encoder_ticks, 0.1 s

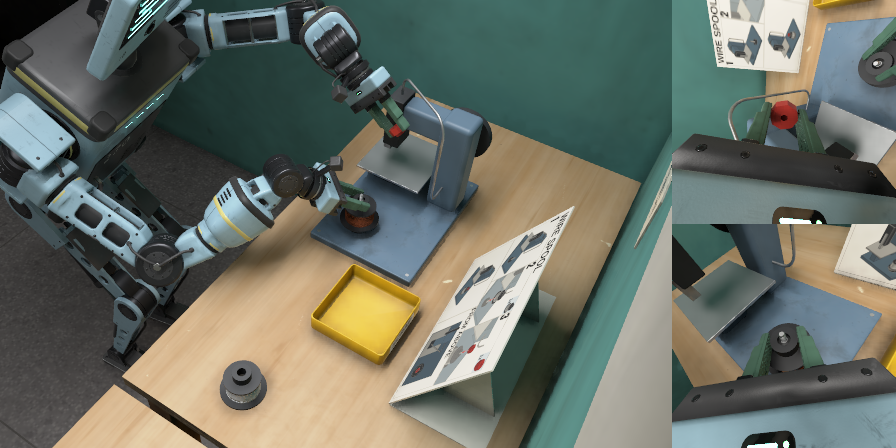R joints 87 1 -44 85 -150 66 11, 667 88 101, 63 56 -54, 66 -75 0, 35. L joints 130 32 -73 88 -121 75 131, 708 157 274, 77 -12 -63, -60 19 -77, 34. Torso joints 332. Base. Camera 1027 -905 1164, -26 62 -74, 90 43 4
3033,2057,1553,3017,344,2798,2179,35,3522,2417,1216,3049,667,2906,3539,34,332,0,0,2048

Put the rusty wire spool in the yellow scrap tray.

3037,2056,1554,3018,346,2802,2180,0,3522,2417,1216,3049,667,2906,3539,0,332,0,0,2048
